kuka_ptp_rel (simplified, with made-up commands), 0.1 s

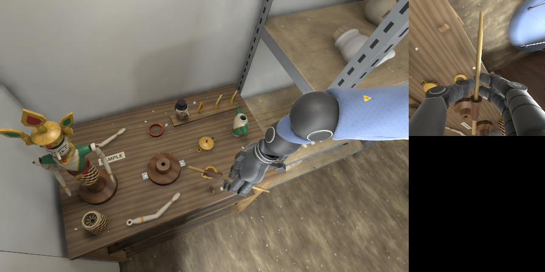R joints 105 42 -117 114 -56 5 10, 708 -149 114, 5 24 -97, -87 48 8, 5, tips 0 -14 176, 15 13 177, -15 14 178. Torso joints 627. Base. Camera 528 70 801, 44 -23 -87, -33 -94 9

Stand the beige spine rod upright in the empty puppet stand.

PTP_REL {A1 -1.02, A2 1.30, A3 1.76, A4 0.62, A5 1.45, A6 0.09, A7 6.65}
GRIP(0.0)
